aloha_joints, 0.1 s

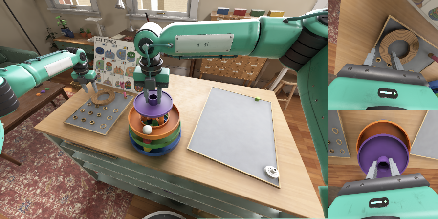R joints 109 14 -97 97 -72 85 -93, 520 42 225, 1 1 -100, -8 -100 -1, 34. L joints 92 36 -104 46 99 -81 9, 777 433 70, 1 1 -100, 0 -100 -1, 46. Torso joints 627. Base. Camera 138 2 559, 70 0 -71, 0 -100 0
[1.601, 0.627, -1.811, 0.807, 1.726, -1.420, 0.164, 0.42, 1.910, 0.239, -1.686, 1.699, -1.256, 1.484, -1.629, 0.31, 0.627, 0.000, 0.000, 0.000]

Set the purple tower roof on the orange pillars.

[1.601, 0.627, -1.811, 0.806, 1.726, -1.420, 0.164, 0.42, 1.905, 0.241, -1.689, 1.702, -1.262, 1.480, -1.628, 0.22, 0.627, 0.000, 0.000, 0.000]
